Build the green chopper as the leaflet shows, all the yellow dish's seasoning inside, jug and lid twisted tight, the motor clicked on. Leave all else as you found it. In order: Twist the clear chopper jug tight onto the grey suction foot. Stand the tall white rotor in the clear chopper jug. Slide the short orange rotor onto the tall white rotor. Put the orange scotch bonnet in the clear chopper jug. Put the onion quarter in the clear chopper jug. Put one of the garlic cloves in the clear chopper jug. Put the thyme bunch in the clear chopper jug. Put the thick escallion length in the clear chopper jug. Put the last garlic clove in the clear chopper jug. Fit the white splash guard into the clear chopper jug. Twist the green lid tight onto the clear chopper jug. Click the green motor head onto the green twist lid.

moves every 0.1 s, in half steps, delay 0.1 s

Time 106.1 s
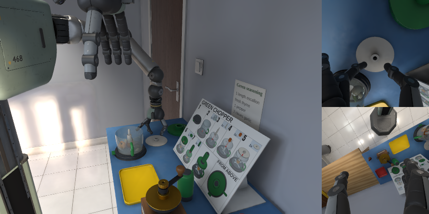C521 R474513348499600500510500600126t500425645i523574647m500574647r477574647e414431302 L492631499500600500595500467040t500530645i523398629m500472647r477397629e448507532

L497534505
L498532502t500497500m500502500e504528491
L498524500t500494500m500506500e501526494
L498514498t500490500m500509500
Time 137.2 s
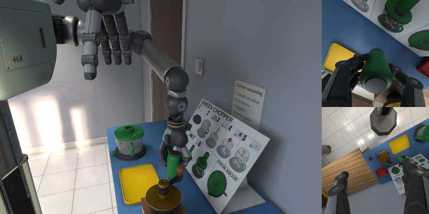C521 R474513348499600500510500600126t500425645i523574647m500574647r477574647e414431301 L511614412500600500572500430049t500536644i523480646m500469646r477476646e478509470

L427446585e480468608
L427444587500502500500e476458598
Re507498505 L425444590e469444593
L425446588500500502500e461450593
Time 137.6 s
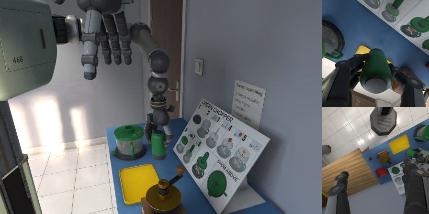C521 R474513348499600500510500600126t500425645i523574647m500574647r477574647e414432302 L495602431501600500572499430049t500536644i523480646m500469646r477476646e474501495

L423448588e453454586
L425454588e447452583
L425460588e438464583
L427474585
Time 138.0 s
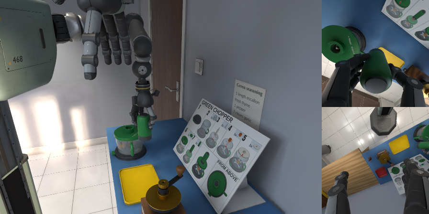C521 R474513348499600500510500600126t500425645i523574647m500574647r477574647e414431302 L480591450501600500572499430049t500536644i523480646m500469646r477476646e464490515

L430486583
L435498577
L447506563
L463514542
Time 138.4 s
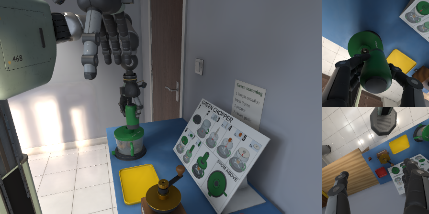C521 R474513348499600500510500600126t500425645i523574647m500574647r477574647e414431302 L463589469500600499572499430049t500536644i523480646m500469646r477476646e443491536

L478516525
L490508510
hold
hold
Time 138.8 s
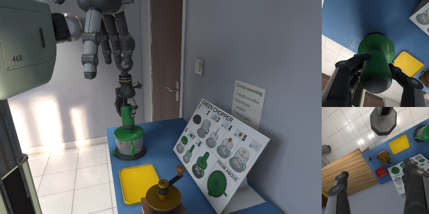C521 R474513348499600500510500600126t500425645i523574647m500574647r477574647e415431302 L459591474500600500572500430049t500536644i523480646m500469646r477476646e439493539

hold
hold
hold
L497498496
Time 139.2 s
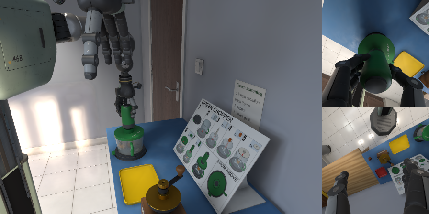C521 R474513348499600500510500600126t500425645i523574647m500574647r477574647e414431302 L459591474500600500572500430049t500536644i523480646m500469646r477476646e440493539

L499498494
hold
hold
hold
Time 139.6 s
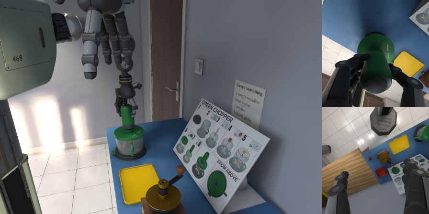C521 R474513348499600500510500600126t500425645i523574647m500574647r477574647e414431302 L459592474500600500572500430049t500536644i523480646m500469646r477476646e440493538

L498496498500500498500
L496498499
L496500499
L496504499
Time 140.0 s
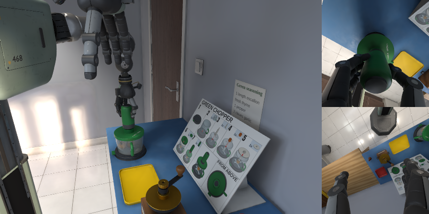C521 R474513348499600500510500600126t500425645i523574647m500574647r477574647e414431302 L459592473500600500572500430049t500536644i523480646m500469646r477476646e440493538

L498506498
L498508500
L498508500
L498510500
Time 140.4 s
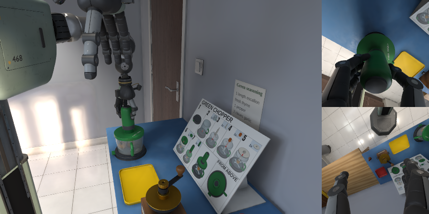C521 R474513348499600500510500600126t500425645i523574647m500574647r477574647e414431302 L459593473500600500572499430049t500536644i523480646m500469646r477476646e440494538

L498514500
L498518502
L499522504
L497526505
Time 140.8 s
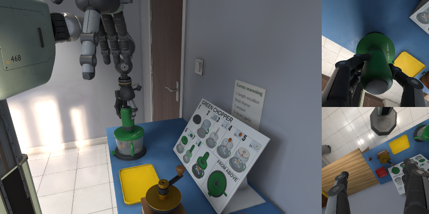C521 R473513347499600500510500600126t500425645i523574647m500574647r477574647e415431302 L459594473500600501572500430049t500536644i523480646m500469646r477477646e442494537

L497530507
L497534507
L499498506498500500500
hold
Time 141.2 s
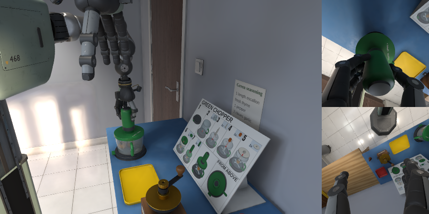C521 R473513347499600500510500600126t500425645i523574647m500574647r477574647e415431302 L459595472500600502572501430049t500537644i523481645m500470645r477478645e443494536

hold
hold
L494492499
hold
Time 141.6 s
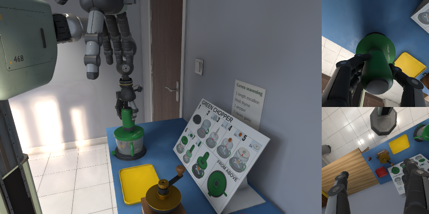C521 R474513348499600500510500600126t500425645i523574647m500574647r477574647e414431302 L460595474500600500572500430050t500536644i523481646m500469646r477477646e442495538

L496496501500500498500
L498500502496500501500
L498504502
L496506501496500501500
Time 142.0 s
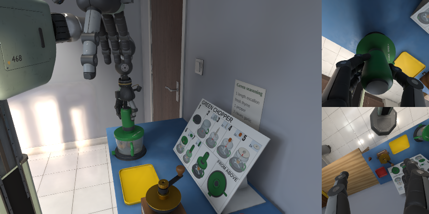C521 R474513348499600500510500600126t500425645i523574647m500574647r477574647e414431302 L459595474500600499572499430050t500536644i523481646m500469646r477477646e440495539

L496508499
L496508499
L498508498
L498508498
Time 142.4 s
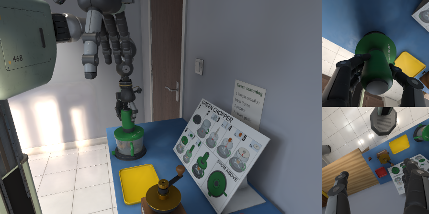C521 R474513348499600500510500600126t500425645i523574647m500574647r477574647e414431302 L459597474500600497572498430050t500536644i523481646m500469646r477477646e439496539

L498508498i500522491
L496510499
L496512499
L496514499
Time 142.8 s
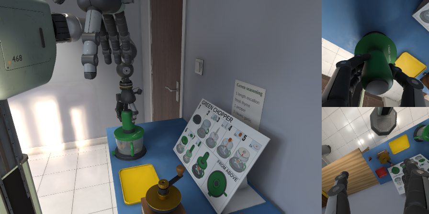C521 R474513348499600500510500600126t500425645i523574647m500574647r477574647e414431302 L459598474500600497572498430049t500536644i523481646m500469646r477477646e439496539

L496514499
L496514499
R500500500
hold
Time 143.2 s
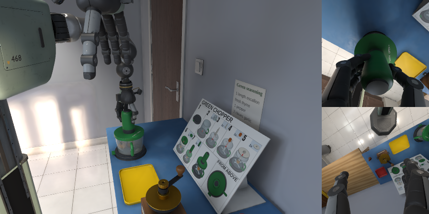C521 R474513348499600500510500600126t500425645i523574647m500574647r477574647e415431302 L459598474500600497572498430049t500536644i523481646m500469646r477477646e439497539

hold
L496518499
L496522499
L494524499
L493526497
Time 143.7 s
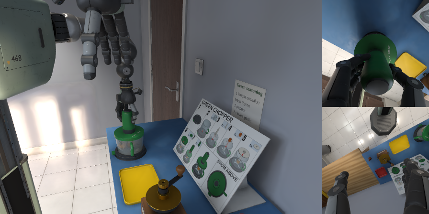C521 R473513348499600500510500600126t500425645i523574647m500574647r477574647e415431302 L460599474500600497572498430049t500536644i523481646m500469646r477477645e439497539

hold
hold
hold
L493518497
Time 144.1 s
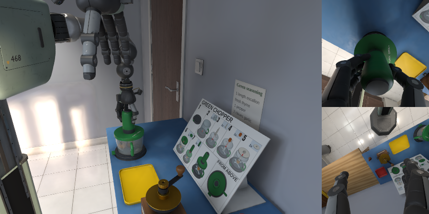C521 R473513348499600500510500600126t500425645i523574647m500574647r477574647e415431302 L460599474500600497572498430049t500536644i523481646m500469646r477477645e439497539

L494508499
L493500497
L493494497
L493492497
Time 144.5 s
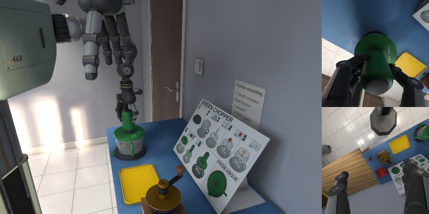C521 R474513348499600500510500600126t500425645i523574647m500574647r477574647e415431302 L460598474499600497572499430049t500536644i523481647m500469646r477477646e439497539

hold
hold
hold
L493498497t500467489i500516494m500518496r500518495
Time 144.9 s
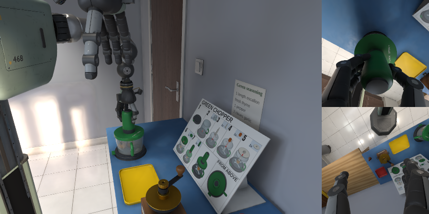C521 R474513348499600500510500600126t500425645i523574647m500574647r477574647e414431302 L460598474499600497572499431050t500536644i523481647m500469646r477477646e439497539

L493502497t500488498i500506498m500506499r500506499
Lt500501500i500499500m500499500r500500501
Lr500499500
Li500499500m500499500r500499500
Lt500499500i500499500m500499500r500499500
Lt500502500i500497500m500497500r500497500
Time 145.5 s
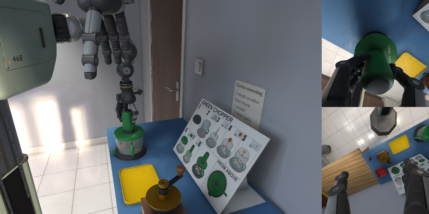C521 R474513348499600500510500600126t500425645i523574647m500574647r477574647e414431302 L460599474500600497572498430054t500539644i523479647m500467647r477475646e439497539

Lt500506500i500490500m500493500r500490500
Lt500511500i500482499m500491500r500482500
Lt500514500i500475498m500489500r500482500
L498496498t500512500i500479499m500489500r500485500
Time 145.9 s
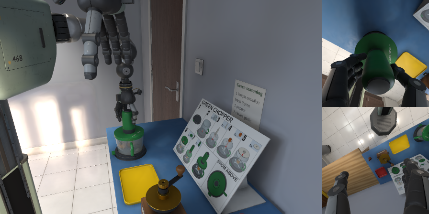C521 R474513348499600500510500600126t500425645i523574647m500574647r477574647e414431302 L459599474500600497572498430071t500547644i523464646m500459647r477461647e439497539

L498492498t500507501i500487500m500493500
L498480500t500502501i500495501
L498464500t500499500
L498446498t500497500e494470503
